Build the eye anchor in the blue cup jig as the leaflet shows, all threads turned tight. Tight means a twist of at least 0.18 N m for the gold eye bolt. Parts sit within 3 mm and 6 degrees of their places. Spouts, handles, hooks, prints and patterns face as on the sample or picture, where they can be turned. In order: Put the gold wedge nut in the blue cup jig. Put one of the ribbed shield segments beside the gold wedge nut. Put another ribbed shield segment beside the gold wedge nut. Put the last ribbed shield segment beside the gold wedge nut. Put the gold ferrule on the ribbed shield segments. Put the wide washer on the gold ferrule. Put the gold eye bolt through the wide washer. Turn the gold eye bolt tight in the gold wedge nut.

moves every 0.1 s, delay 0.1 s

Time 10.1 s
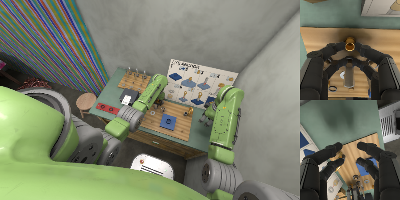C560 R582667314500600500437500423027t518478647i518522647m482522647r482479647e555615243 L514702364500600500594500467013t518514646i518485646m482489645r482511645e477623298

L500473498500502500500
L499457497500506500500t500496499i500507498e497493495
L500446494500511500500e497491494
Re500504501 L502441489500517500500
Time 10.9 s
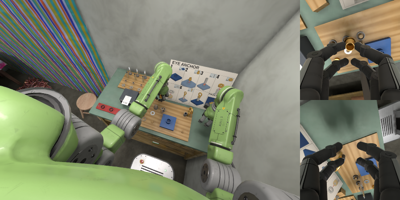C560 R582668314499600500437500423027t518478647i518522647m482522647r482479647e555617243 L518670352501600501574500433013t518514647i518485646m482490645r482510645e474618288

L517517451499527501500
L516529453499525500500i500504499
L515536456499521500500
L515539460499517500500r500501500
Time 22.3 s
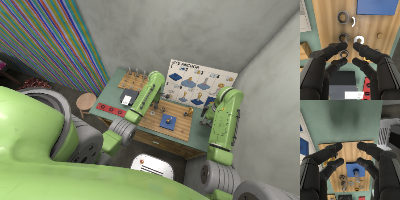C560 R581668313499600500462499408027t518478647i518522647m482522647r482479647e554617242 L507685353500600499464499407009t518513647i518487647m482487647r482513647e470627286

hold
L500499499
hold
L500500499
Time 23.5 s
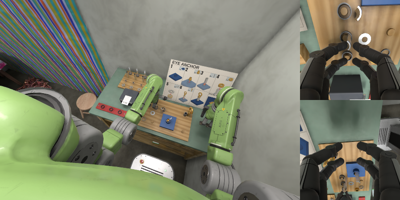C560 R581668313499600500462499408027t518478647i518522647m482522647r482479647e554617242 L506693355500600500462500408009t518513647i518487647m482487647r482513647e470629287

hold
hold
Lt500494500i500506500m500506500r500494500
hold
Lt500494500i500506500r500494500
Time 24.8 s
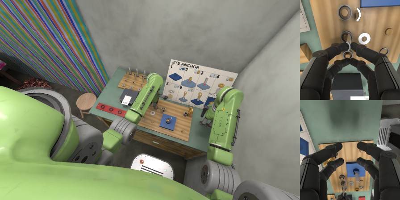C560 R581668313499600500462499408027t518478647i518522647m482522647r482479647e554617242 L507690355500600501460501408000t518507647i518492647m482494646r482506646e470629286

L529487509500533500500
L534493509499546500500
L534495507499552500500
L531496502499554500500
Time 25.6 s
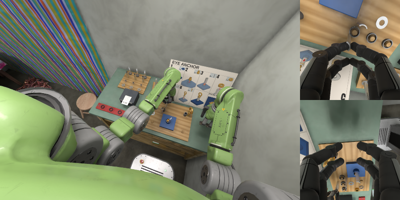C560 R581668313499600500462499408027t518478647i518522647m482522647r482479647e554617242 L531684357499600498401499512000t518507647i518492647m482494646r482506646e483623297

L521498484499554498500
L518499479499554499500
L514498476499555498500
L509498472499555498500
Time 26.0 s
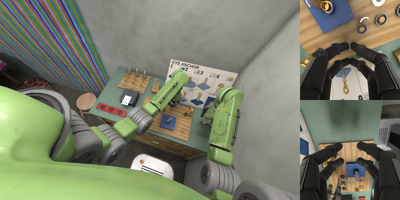C560 R581668313499600500462499408027t518478647i518522647m482522647r482479647e554617242 L540684349499600497446502584000t518507647i518492647m482494646r482506646e487625294

L505498470498554498500
L501497466498554499500
L496497462499552498500
L493498463499542498500
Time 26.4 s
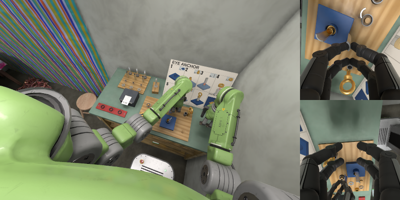C560 R581668313499600500462499408027t518478647i518522647m482522647r482479647e554617242 L541683337499600496510504599000t518507647i518492647m482494646r482506646e486627289

L492499470499526499500
L494498482499512500500
L497499492
hold
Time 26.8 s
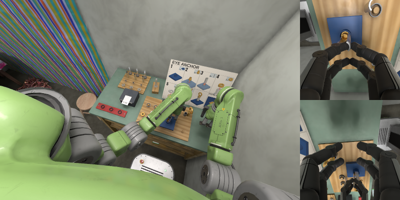C559 R581668313499600500462499408027t518478647i518522647m482522647r482479647e554617242 L539682327499600496542505591000t518507647i518492647m482494646r482506646e481631281

L499500500499500500500
hold
hold
L499501498500503501500
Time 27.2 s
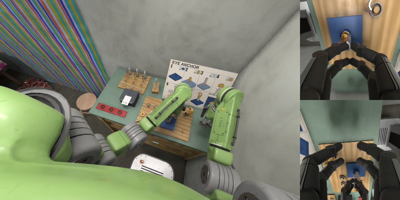C560 R581668313499600500462499408027t518478647i518522647m482522647r482479647e554617242 L538682327499600495542505590000t518507647i518492647m482494646r482506646e480631281

L499502497501505502500
L499503497
L499503498
L499504498
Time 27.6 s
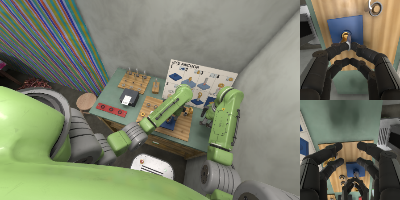C560 R581668313499600500462499408027t518478647i518522647m482522647r482479647e554617242 L538684327497600495546506588000t518507647i518492647m482494646r482506646e481631281

L499504498
L499504499
L499504499
L499503499
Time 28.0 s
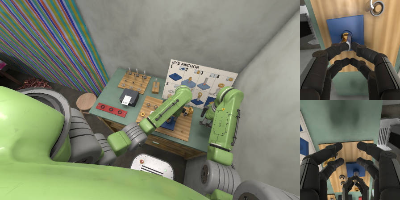C560 R581668313499600500462499408027t518478647i518522647m482522647r482479647e554617242 L538686326497600495546506589000t518507647i518492647m482494646r482506646e481632281

L500502499
hold
hold
hold
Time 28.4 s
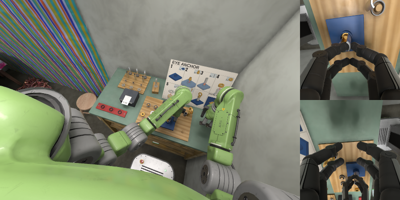C560 R581668313499600500462499408027t518478647i518522647m482522647r482479647e554617242 L538687326497600495546506588000t518507647i518492647m482494646r482506646e481632281

Rt500505500i500495500m500495500r500505500 Lt500497499i500505499m500504499r500497499
Lt500499500i500501500m500501500r500499500
Rt500505500i500495500m500495500r500505500 Lt500501500i500499500m500499500r500501500
Rt500505500i500495500m500495500r500505500 L499498499t500502500i500498500m500498500r500502500
Rt500504499i500494498m500494498r500506498 L498493500t500502499i500498499m500498499r500502499
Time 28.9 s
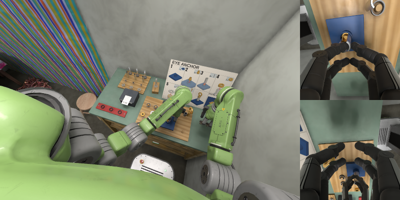C560 R581668313499600500462499408016t518484647i518516647m482516647r482484647e554617242 L538686326497600495546506589003t518509647i518490647m482493646r482508646e481632281

R498500500t500513495i500481492m500481492r500519492 L496486501t500503500i500497500m500497500r500503500
R493501502t500502499i500496499m500496499r500504499 L485482506t500503500i500497500m500497500r500503500
R485502506t500508497i500489496m500489496r500511496 L472483511i500498500m500497501r500503501
R472505513t500495503i500507504m500506504r500493504 L458484517500498499500m500497501r500503501
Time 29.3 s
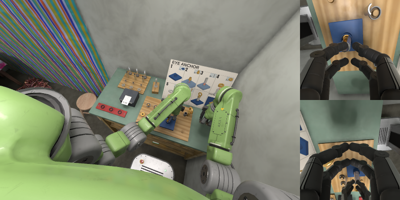C559 R578668314499600500462499408000t518491644i518506644m482507644r482493644e554618243 L532680329497600496546505589009t518512647i518487647m482490646r482511646e478631281

R460508518 L450485521501497499500t500501500
R453509522501501500500i500507503m500506502r500494502 L445487524501495500500
R451510524501502500500e496504508 L445488524502495500500m500499500r500501500e482504500
R450511525501503500500m500501500r500499500e491502519 L445489524502494500500e483500500
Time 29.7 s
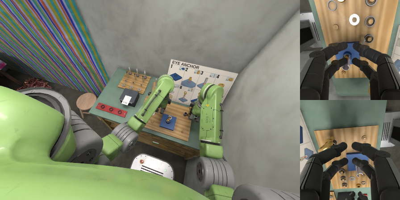C560 R561672323500600500461500408009t518487647i518512646m482512646r482488646e552620247 L512674339499600497541503591010t518513647i518487647m482488647r482512647e470631279

R450512524500503500500e490504523 L446489523502494500500e485495500
R451512524 L446489523502495500500e487491502
R451513524501502501500 L446490523502496500500
R450513524501503501500 L448490523501496500500
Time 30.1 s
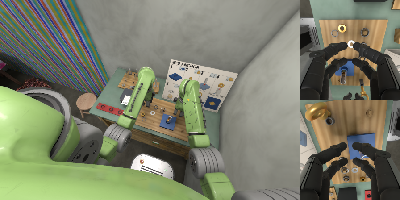C560 R541678334500600500458500409009t518487647i518512646m482513647r482487647e547621257 L490671349500600499534500594010t518513647i518487647m482487647r482513647e463629280

R451513524 L452491521501497501500
R454514522 L463493515501498501500
R459515520501501501500 L477495509
R470514514 L489497504
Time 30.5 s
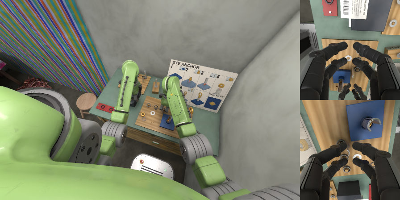C560 R524683342500600499456500410009t518487647i518512647m482513647r482487647e542621266 L475668355501600500531500595010t518513647i518487647m482487647r482513647e461628282

R483510508
R494505502
hold
R501499499
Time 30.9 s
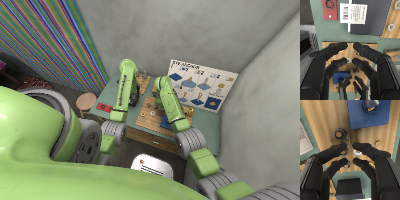C560 R517687346500600500455500411009t518487647i518512647m482513647r482487647e538621271 L474668356500600500531500595010t518513647i518487647m482487647r482513647e460628283

hold
hold
hold
hold
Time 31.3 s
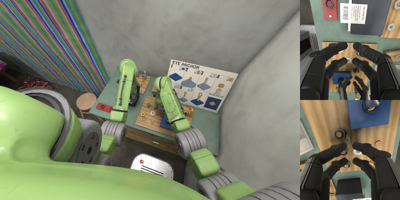C560 R518687346500600500455500411009t518487647i518512647m482513647r482487647e538621271 L474668356500600500531500595010t518513647i518487647m482487647r482513647e461628283

L501499498
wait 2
L501499499
hold
Lt500503501i500497501m500497501r500503501
Lt500518505i500482505m500482505r500518505
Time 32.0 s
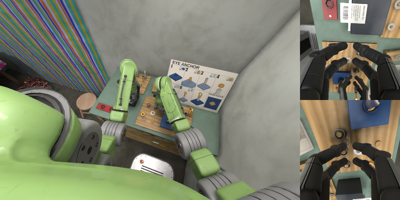C560 R518687346500600500455500411009t518487647i518512647m482513647r482487647e538621271 L474668356500600500531500595010t518513647i518487647m482487647r482513647e460628283

Lt500537505i500460505m500460505r500539505
Lt500549501i500447500m500447500r500553500
Lt500542496i500455495m500455495r500545495
Lt500527494r500528494
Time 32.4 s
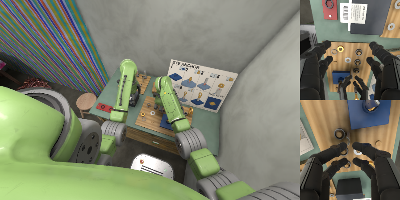C560 R518687346500600500455500411009t518487647i518512647m482513647r482487647e538621271 L474668356500600500531500595095t518555652i518445652m482445652r482555652e460628283

Li500488496m500488496
hold
hold
hold
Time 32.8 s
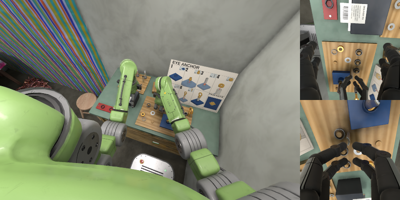C560 R518687346500600500455500411009t518487647i518512647m482513647r482487647e538621271 L474668356500600500531500595126t518574647i518427647m482426647r482574647e460628283

hold
R500503499 Lt500491500i500505500m500506500r500495500
R500506499 Lt500487500i500511500m500511500r500489500
R500512499 Lt500488500i500511500m500512500r500489500
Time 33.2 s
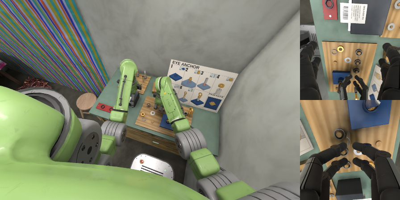C560 R517688346500600500455500411009t518487647i518512647m482513647r482487647e538621271 L474668356500600500531500595119t518566647i518432647m482432647r482568647e460628283

R500514499500500500500 Lt500492499i500510499m500511499r500490499
R501514499 Lt500494500i500510500m500511500r500490500
R501509499 Lt500495500i500511500m500511500r500489500
Lt500495500i500511500m500512500r500488500
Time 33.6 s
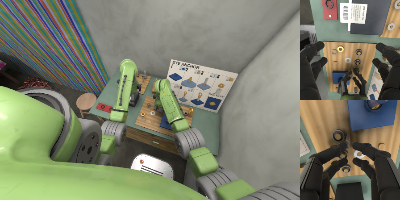C560 R518694346500600500455500411009t518487647i518512647m482513647r482487647e538623272 L474668356500600500531500595096t518557647i518445647m482446647r482555647e460628283

Lt500494500i500511500m500512498r500489500
Lt500493500i500511495m500512493r500489495
Lt500492500i500511491m500513487r500488490
Lt500492498i500512485m500512486r500488485
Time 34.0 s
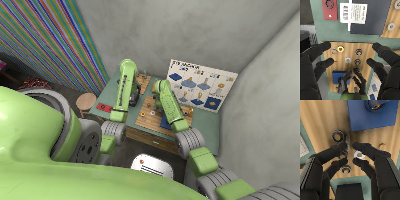C560 R517694346500600500455500411009t518487647i518512647m482513647r482487647e538623272 L474668356500600500531500595073t518549647i518459643m482462640r482540643e460628283

Lt500491495i500511488m500509490r500489488
Lt500491491i500504493m500503495r500497493
Lt500490488i500504497m500502498r500496497
Lt500489489m500501500r500498499
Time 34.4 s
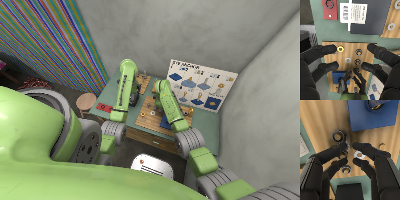C560 R517694346500600500455500411009t518487647i518512647m482513647r482487647e538623272 L474668356500600500531500595053t518538640i518469632m482470631r482531631e460628283

Lt500493498m500504499r500495499
Rt500503500i500497500m500497500r500503500 Lt500503503m500501500r500499500
Rt500506500i500495500m500495500r500505500 Lt500502499i500501500
Rm500495500r500505500 Lt500499496
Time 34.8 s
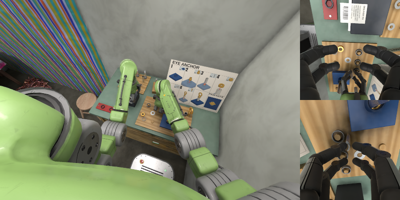C560 R517694346500600500455500411005t518490647i518511647m482511647r482489647e538623272 L474668356500600500531500595047t518534635i518471631m482472630r482528630e460628283

Rt500506500i500495500m500495500r500505500 Lt500495495
Rt500501500i500499500 Lt500499500i500502500m500502500r500498500
R500493499t500504498i500494497m500495498r500505498 Lt500499500i500506499m500505499r500494499
R501486497500502499500t500506496i500490495m500493496r500507496 Lt500499499i500499500m500499500r500500501
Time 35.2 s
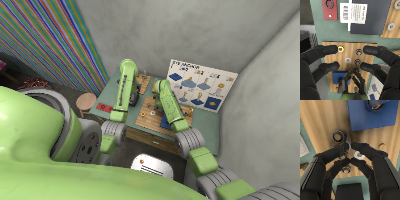C560 R518693346500600500455500411001t518492647i518509647m482507647r482493647e538623272 L474668356500600500531500595042t518530632i518473631m482474630r482527630e460628283

R503479491500512499500 Li500499500r500502500
R506478483500524499500t500507497i500490496m500492496r500508496 Lm500497501
R510481477501538499500 Li500499500
R512486475501547498500
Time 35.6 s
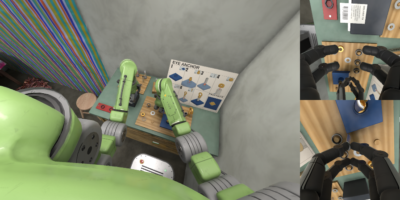C560 R520685341501600501430501428000t518493647i518508646m482506646r482494646e539624265 L474668356500600500531500595040t518529630i518472630m482472630r482528630e461628283

R515490473501551498500
R516493473501548498500
R517498476501535498500
R515501483500521499500
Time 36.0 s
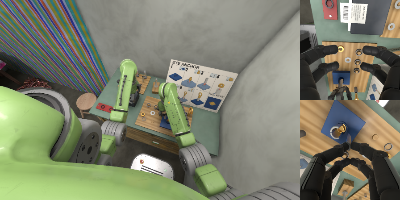C560 R525682331504600501401504484000t518493647i518508646m482506646r482494646e542628256 L474668356500600500531500595041t518529630i518472630m482472631r482529630e460628284

R509502490
R504501496500503500500
hold
hold
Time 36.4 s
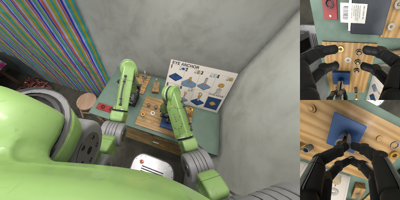C560 R528683328504600501400504492000t518493647i518508646m482506646r482494646e543629253 L474668356500600500531500595041t518529630i518472630m482472631r482529630e460628284

R502501500499502498500
R504502501499503497500
R503502501499503498500
R502503500
